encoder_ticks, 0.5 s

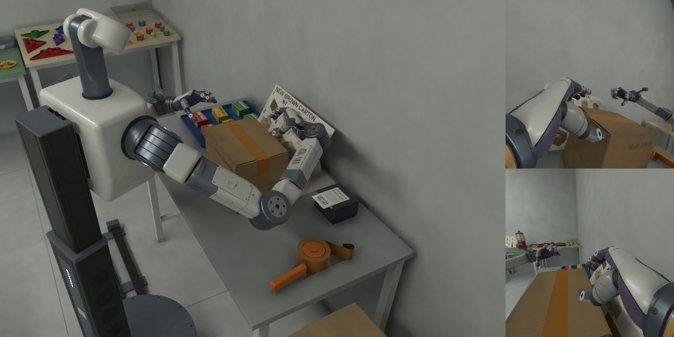R joints 38 42 -26 83 120 -61 -27, 589 -175 307, -13 79 -60, 71 50 49, 50, tips 15 14 124, 24 79 125, 6 79 125, -10 40 66, -21 39 59. L joints 16 23 -3 85 123 -63 -33, 547 146 269, -8 -98 -18, -76 18 -62, 85, tips 15 3 124, 21 -96 127, 4 -97 125, -13 -98 122, -28 -98 106. Torso joints 744. Base. Camera -506 -1063 1154, 60 54 -59, 67 -74 0
2486,2530,1751,2992,3410,1350,1742,50,15,14,124,24,79,125,6,79,125,-10,40,66,-21,39,59,2228,2310,2009,3020,3452,1327,1670,85,15,3,124,21,-96,127,4,-97,125,-13,-98,122,-28,-98,106,744,0,0,2048

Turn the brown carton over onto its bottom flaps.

2109,2361,2060,3047,3661,1385,1537,50,15,14,124,24,79,125,6,79,125,-10,40,66,-21,38,59,2252,2264,2043,2900,3528,1257,1632,85,15,3,124,21,-101,125,4,-97,125,-13,-98,122,-28,-98,106,743,0,0,2048
